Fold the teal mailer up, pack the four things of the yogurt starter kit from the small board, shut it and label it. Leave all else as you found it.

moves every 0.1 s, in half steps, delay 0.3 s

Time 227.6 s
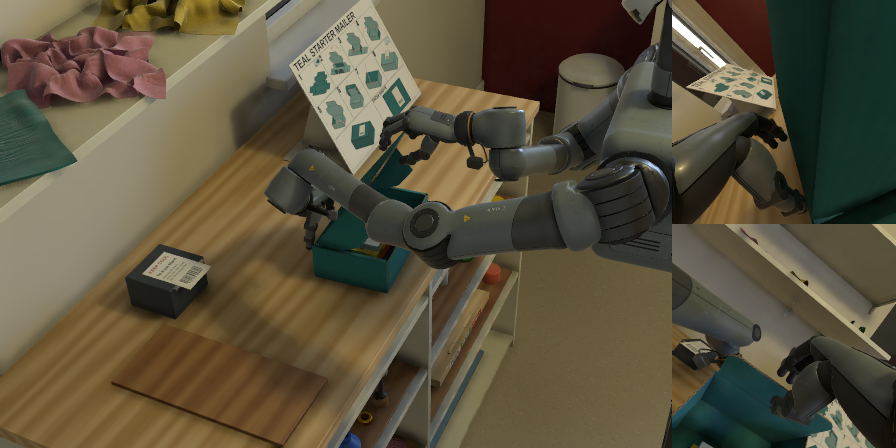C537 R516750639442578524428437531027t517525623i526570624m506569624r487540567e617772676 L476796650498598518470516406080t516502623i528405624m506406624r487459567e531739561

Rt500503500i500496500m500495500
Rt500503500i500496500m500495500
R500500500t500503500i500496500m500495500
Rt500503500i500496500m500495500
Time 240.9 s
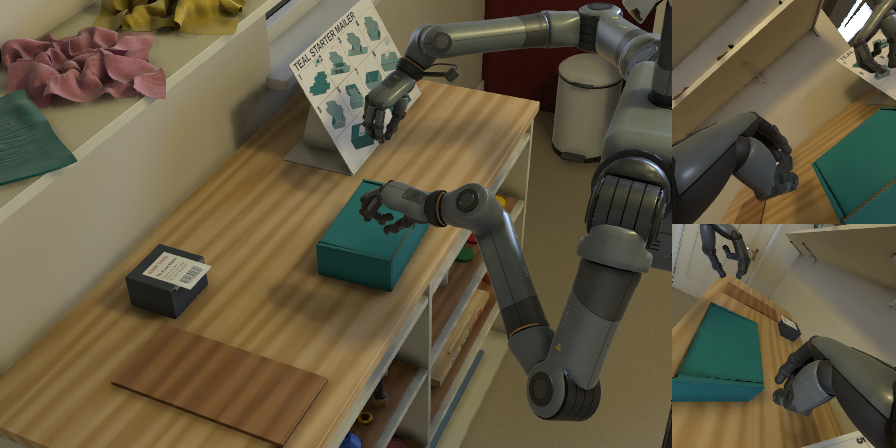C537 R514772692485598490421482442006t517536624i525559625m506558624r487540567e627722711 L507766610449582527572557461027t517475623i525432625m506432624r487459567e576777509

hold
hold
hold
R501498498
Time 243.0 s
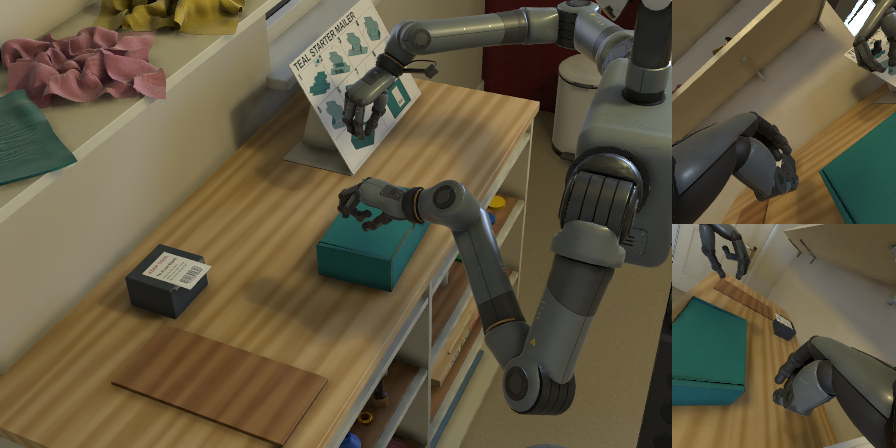C537 R502771695485598490421482441006t517536624i525559625m506558624r487540567e614722716 L496766614449582527572558461027t517475623i525432625m506432624r487459567e566777513

hold
L461504490501506503500i500501499
L422508481504514506500t500496499i500503499m500502499r500500499
L405508474506518508500t500499500i500501500m500501500r500501500
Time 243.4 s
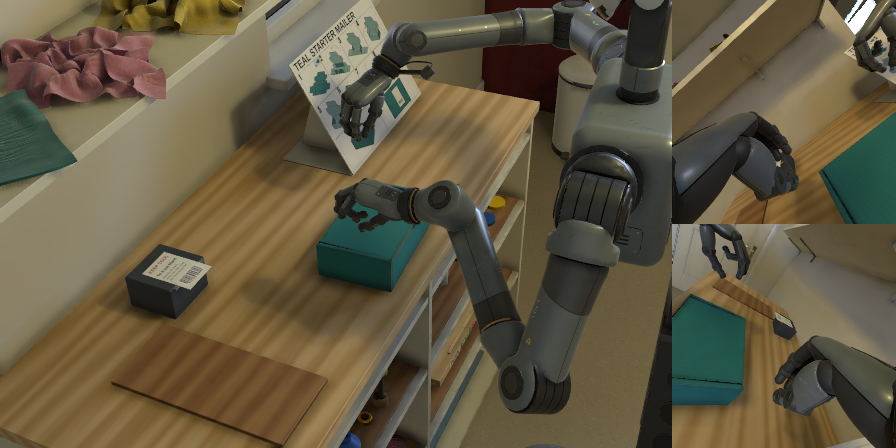C537 R502771695485598490421482441006t517536624i525559625m506558624r487540567e614722716 L496766614449582527572558462027t517475623i525432625m506432624r487459567e566777513

L399506468508518509500t500496500i500501500m500502500
L393506466510518509500t501489498i500505499m500505499r500500497
L387506466510520509500t500501500i500499500m500500501r500499500
L383508466509520511500t499504501m500498501r500500501
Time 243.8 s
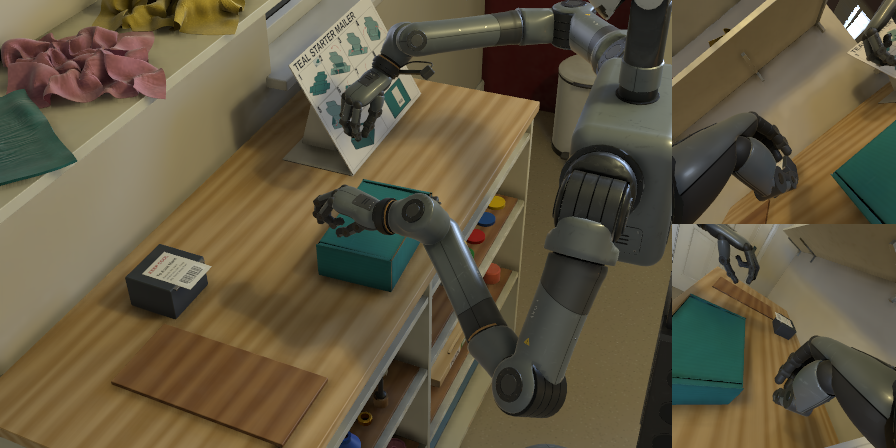C537 R501772695486598490421482441006t517536624i525559625m506558624r487540567e614722716 L480768610449579535565562456024t517473623i525434624m506433624r487460567e560771505

L383508465509520511500
L389516466508520509500
L397524473508516509500t500501500
L420542487508510509500
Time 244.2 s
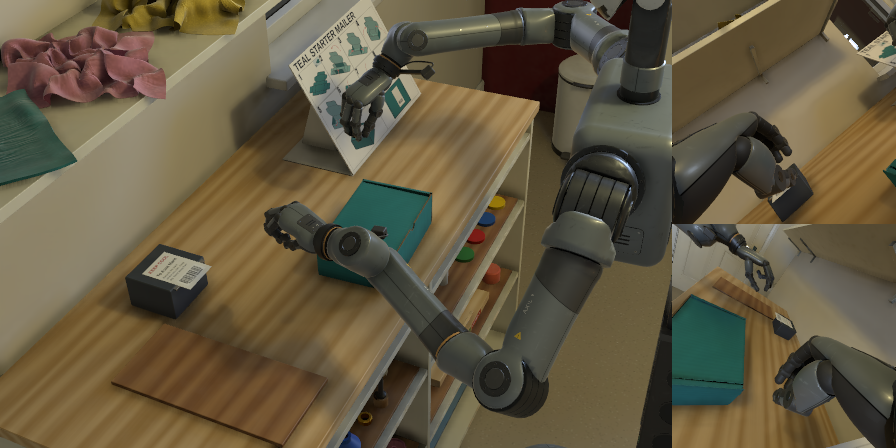C537 R501772695486598490421482441006t517536624i525559625m506558624r487540567e614722716 L452769602449571549552570451023t517473623i525433624m506433625r487460567e550762502

L448556504508506507500
L475540507
hold
L501500498499498502500
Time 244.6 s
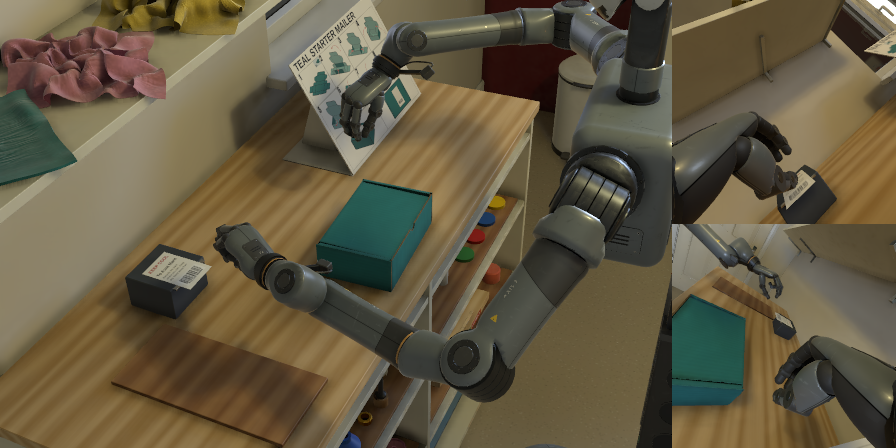C537 R501771695486598490421483441006t517536624i525559625m506558624r487540567e614722716 L434777599450565557543576452025t517474623i525433624m506433625r487460567e540760509

hold
hold
L489518501501500503500
L480540502505500504500i500499500m500501500
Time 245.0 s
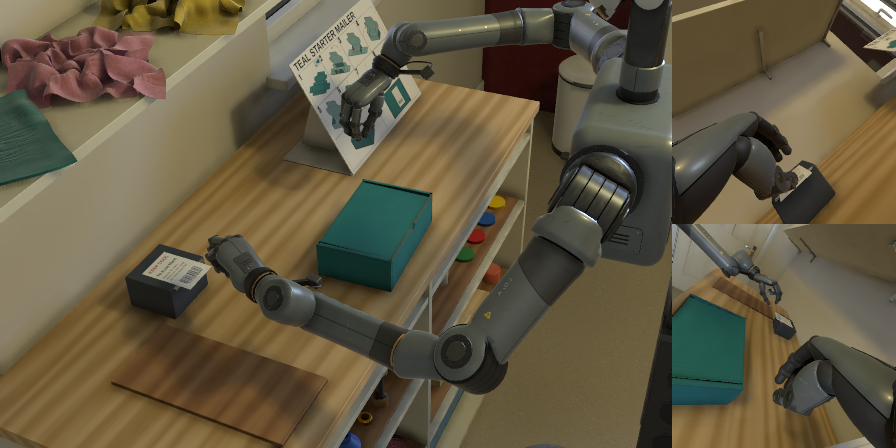C537 R501771695486598490421482441006t517536624i525559625m506558624r487540567e614722716 L434779600449564557542577452025t517474623i525433624m506433625r487460567e541761511

L472550508508500507500i500501500
L467550512510500509500t500499500
L465538518508500507500t500496499m500502499r500500499
L465524518505500504500t500498500i500501500m500501500r500499500
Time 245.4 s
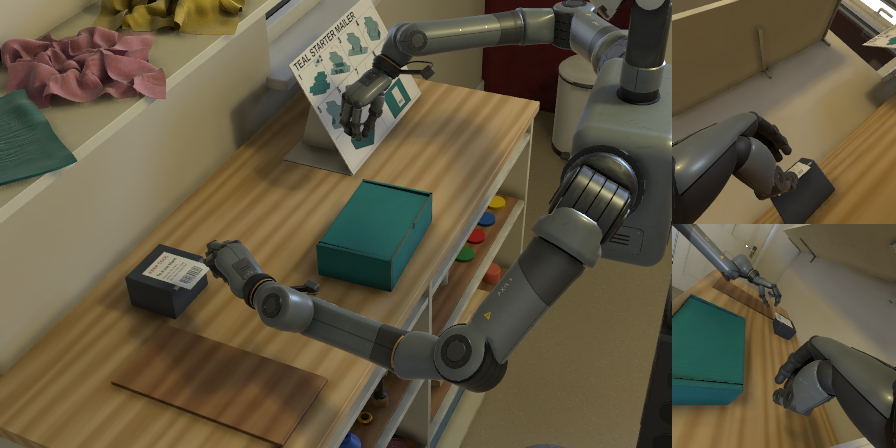C537 R501771695486598490421482441006t517536624i525559625m506558624r487540567e614722716 L430786600447560560540580455024t517474623i525433624m506433625r487460567e540764518

L470512516t500497500m500502500r500500499
L475506511t500500501i500501500m500501500r500500501
L483500507t500499500m500501500r500501500
L491498503t501494499i500504500m500504499r500500498
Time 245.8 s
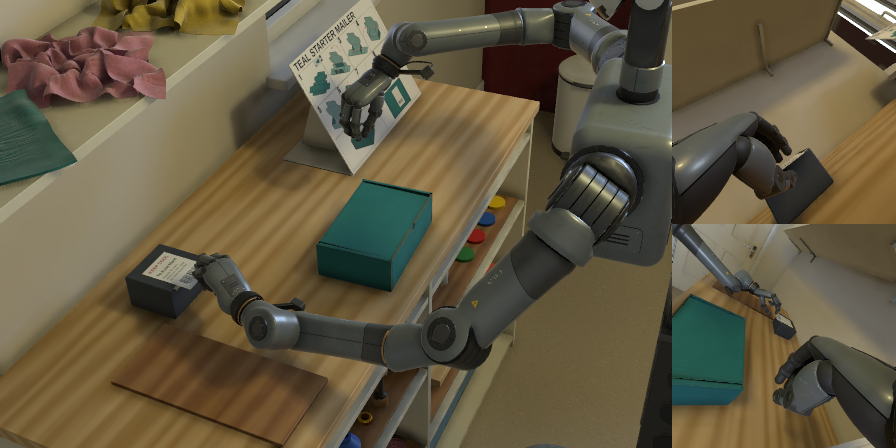C537 R501771695486598490421482441006t517536624i525559625m506558624r487540567e614722716 L423792604445555562537583459021t517471623i525434624m506434625r487459566e534763531

L495498503t500501500i500501500m500500501r500499500
Lt500502500m500499500r500500501
hold
Lt500498500i500502500m500504499
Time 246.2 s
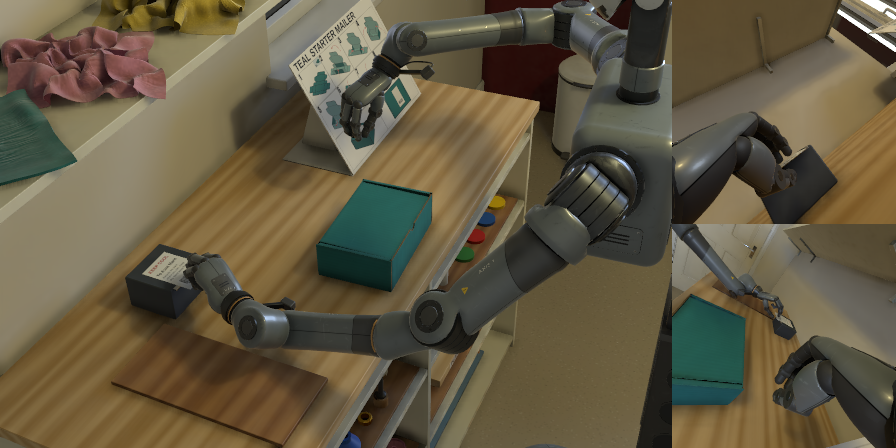C537 R501771695486598490421482441006t517536624i525559625m506558624r487540567e614722716 L419792605445556562537583458015t517468623i525437624m506437624r487460565e532762534

Lt500496500i500504500m500505500
hold
Lt500496500i500504500m500504500
Li500504500m500505500
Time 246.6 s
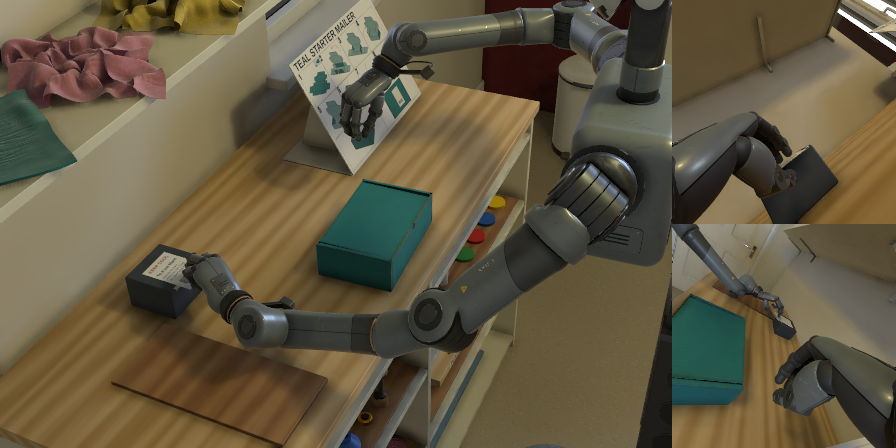C537 R501771695486598490421482441006t517536624i525559625m506558624r487540567e614722716 L419792605445556562537583458014t517469623i525438624m506439624r487460567e532762535

Lt500497500i500504500m500505500
Lt500497500i500504500m500499500
Lt500496500i500504500
hold
